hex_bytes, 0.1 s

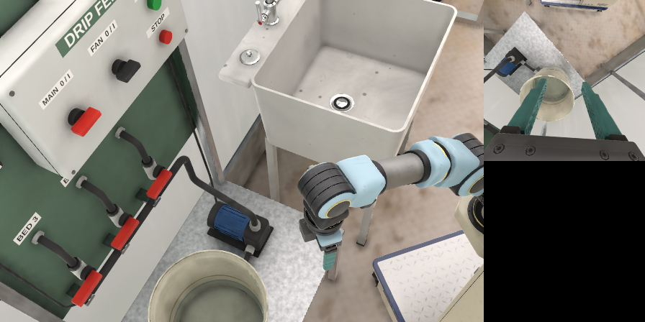R 52 927 375, -1 100 0, 27 0 -96, 57. Camera 2009, -10 84 54, 99 11 0

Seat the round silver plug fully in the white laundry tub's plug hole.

82C6D180E8157C4839733
